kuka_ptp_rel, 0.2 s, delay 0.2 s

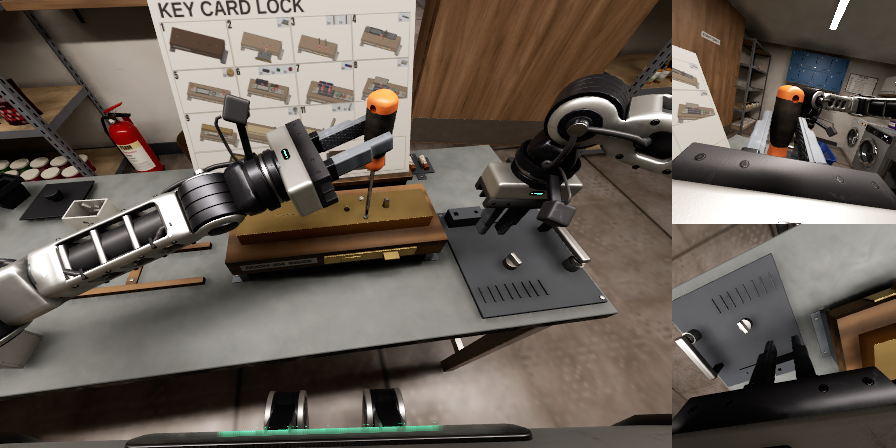R joints 73 67 -78 118 -98 89 53, 379 -277 104, 0 0 -100, 4 100 0, 22. L joints 41 40 -62 124 27 -1 -151, 392 -53 280, 33 -92 21, -94 -34 0, 33. Torso joints 391. Base. Head -1 53. Camera 114 -1 467, 60 -1 -80, -2 -100 0

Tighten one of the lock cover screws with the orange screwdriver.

R: PTP_REL {A1 -2.34, A2 2.81, A3 -1.13, A4 -1.50, A5 -1.25, A6 -3.30, A7 -9.39}
L: PTP_REL {A1 0.02, A2 0.03, A3 -0.02, A4 -0.04, A5 0.01, A6 0.07, A7 0.03}
L: GRIP(23.4)
